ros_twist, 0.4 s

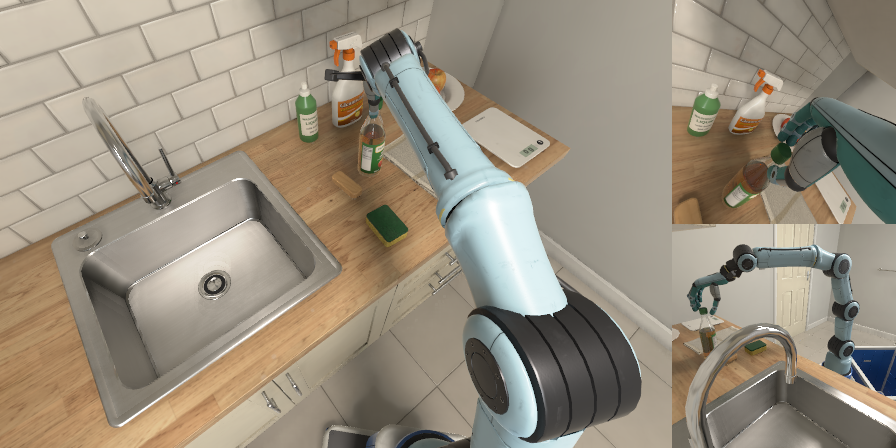R 949 222 1144, 25 0 -97, 97 0 25, 44, tips 18 23 148, 25 85 149, 5 86 149, -15 87 145, -33 89 130. Camera 275 215 1627, 55 8 -83, 14 -99 -1

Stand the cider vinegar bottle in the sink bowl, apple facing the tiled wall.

twist: {linear: {x: 0.002, y: -0.001, z: -0.006}, angular: {x: 0.00, y: 0.00, z: 0.00}}
gripper: {position: 0.029}
thumb: {thumb_x: -0.002, thumb_y: 0.014, thumb_z: 0.000}
index: {index_x: 0.000, index_y: -0.019, index_z: 0.000}
middle: {middle_x: 0.000, middle_y: -0.016, middle_z: 0.000}
ring: {ring_x: 0.000, ring_y: -0.016, ring_z: 0.000}
little: {little_x: 0.000, little_y: -0.016, little_z: 0.000}
